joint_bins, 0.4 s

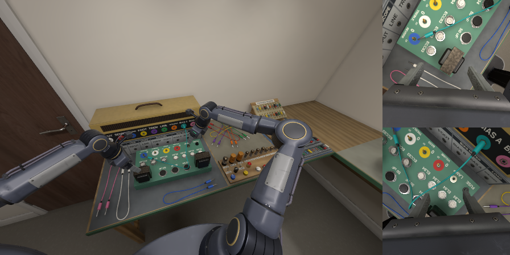R joints 38 46 66 89 -56 65 -11, 557 -180 193, 25 25 -94, 72 -69 1, 71. L joints 47 48 81 103 -59 71 -14, 472 149 188, 15 -29 -95, -89 -46 0, 95. Torso joints 523. Base. Head -16 41. Camera 54 -24 725, 72 -21 -66, -28 -96 0

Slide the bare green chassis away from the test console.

143 127 146 146 133 168 43 221 86 143 113 108 120 172 67 220 128 128 128 128 128 128
